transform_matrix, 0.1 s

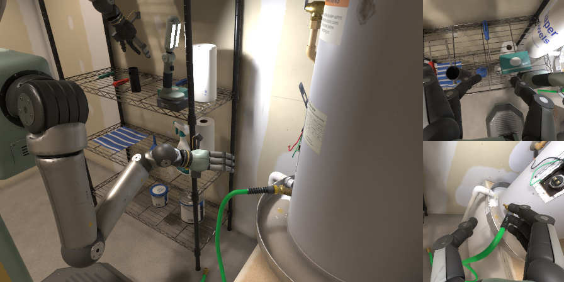R 517 -397 803, 76 -51 -40, -21 -78 59, 56, tips 0 -39 145, 23 34 147, 0 34 147, -23 34 147. L 626 81 1131, 56 -9 -82, -21 -98 -4, 53, tips 0 40 145, 23 -103 129, 0 -30 147, -23 -103 129. Camera -194 -815 1355, 73 49 -48, 55 -83 0
right matrix: 0.617 -0.208 0.759 0.517 0.367 -0.777 -0.512 -0.397 0.696 0.595 -0.403 0.803; gripper: 0.056; thumb: 0.000 -0.039 0.145; index: 0.023 0.034 0.147; middle: 0.000 0.034 0.147; ring: -0.023 0.034 0.147
left matrix: 0.802 -0.211 0.559 0.626 -0.197 -0.977 -0.086 0.081 0.564 -0.041 -0.825 1.131; gripper: 0.053; thumb: 0.000 0.040 0.145; index: 0.023 -0.103 0.129; middle: 0.000 -0.030 0.147; ring: -0.023 -0.103 0.129

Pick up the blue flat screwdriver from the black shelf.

right matrix: 0.595 -0.128 0.793 0.511 0.510 -0.703 -0.496 -0.380 0.621 0.700 -0.353 0.805; gripper: 0.041; thumb: 0.000 -0.032 0.144; index: 0.023 0.030 0.146; middle: 0.000 0.030 0.146; ring: -0.023 0.030 0.146
left matrix: 0.743 -0.202 0.638 0.663 -0.223 -0.974 -0.048 0.091 0.631 -0.107 -0.768 1.120; gripper: 0.042; thumb: 0.000 0.033 0.145; index: 0.023 -0.102 0.129; middle: 0.000 -0.026 0.146; ring: -0.023 -0.102 0.129
